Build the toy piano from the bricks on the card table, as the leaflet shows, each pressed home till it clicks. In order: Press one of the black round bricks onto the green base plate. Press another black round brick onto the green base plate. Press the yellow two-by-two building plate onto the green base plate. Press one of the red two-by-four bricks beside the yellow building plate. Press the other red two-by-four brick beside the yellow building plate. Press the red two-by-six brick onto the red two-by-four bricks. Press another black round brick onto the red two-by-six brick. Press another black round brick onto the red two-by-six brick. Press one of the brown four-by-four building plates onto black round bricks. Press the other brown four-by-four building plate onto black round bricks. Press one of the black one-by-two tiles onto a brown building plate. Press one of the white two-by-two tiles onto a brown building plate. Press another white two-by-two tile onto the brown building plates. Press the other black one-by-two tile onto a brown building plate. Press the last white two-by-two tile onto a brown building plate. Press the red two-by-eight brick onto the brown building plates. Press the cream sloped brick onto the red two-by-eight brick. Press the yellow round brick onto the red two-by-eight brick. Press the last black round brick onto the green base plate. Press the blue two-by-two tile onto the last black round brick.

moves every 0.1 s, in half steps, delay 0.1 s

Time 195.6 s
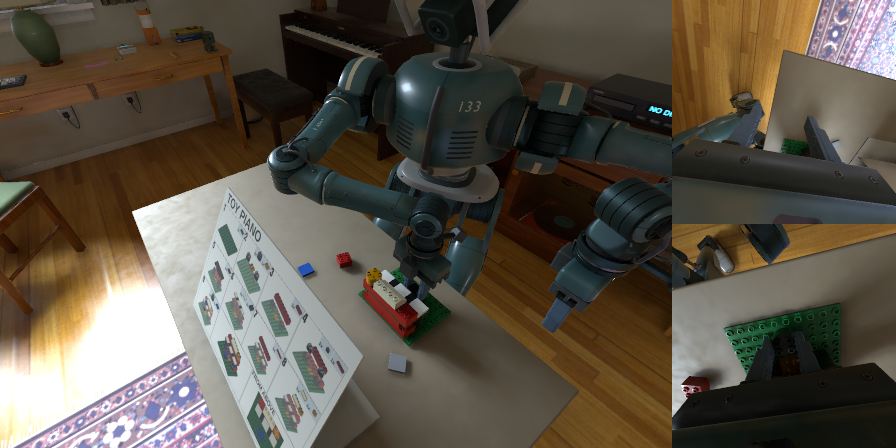C542 R539659366500600500560500420030e473599401 L587625327500600500419500441060e658579349

R500502500500500500510
R500500500500500500507
hold
hold
R500496500
R500482500
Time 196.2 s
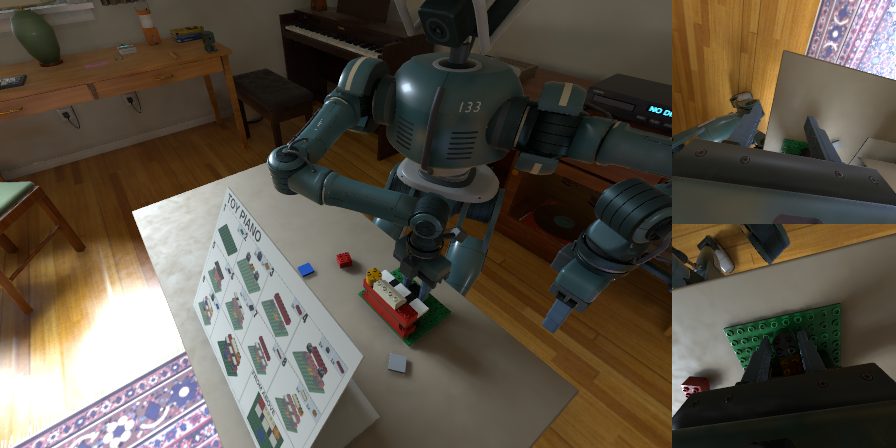C542 R539659366500600500560500420037e473599401 L587625327500600500419500441060e658579349

R500462500500504500500
R498438501500520500500
R496422501500536500509
R483406505500548500500
R468402511500552500500
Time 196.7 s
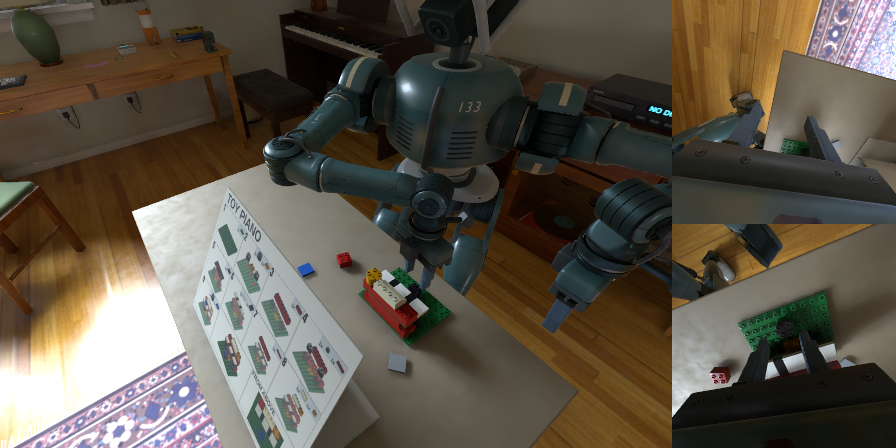C542 R538642366500600500541500409046e471591401 L587625327500600500419500441060e658579349

R445418518500554500500
R424444526500552500500
R404478530500554500500
R393500534500556500500
R387516535502558499500
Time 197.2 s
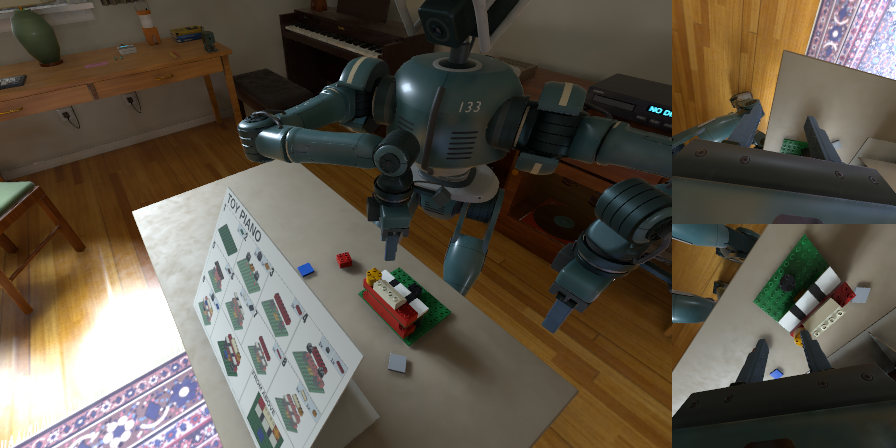C542 R517630373500600499492499400046e455586414 L587625327500600500419500441060e658579349

R385522536502560499500
R389528536501560502500
R391536535501558502500
R397550533500558500500
R408566528500558500500
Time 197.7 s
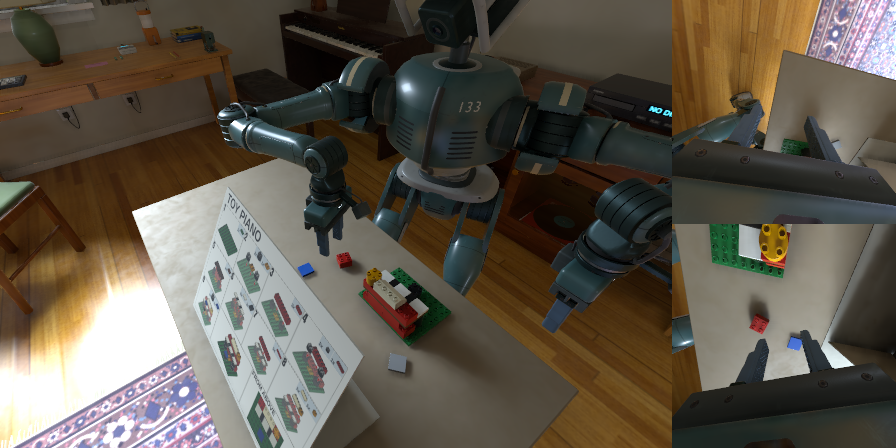C542 R488639382501600500442500418046e439591439 L587625327500600500419500441060e658579349

R429582522501556502500e483526559
R452588515501552502500
R475578508500540500500
R490558502500526500500
R497530499500512500500
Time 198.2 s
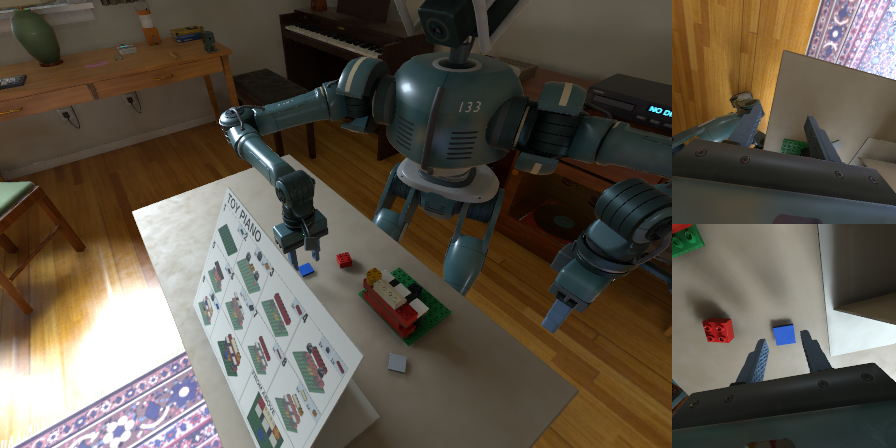C542 R477658386500600500415500448046e437598449 L587625327500600500419500441060e658579349

hold
hold
hold
R501504504
R500508506498502501500
R500514504
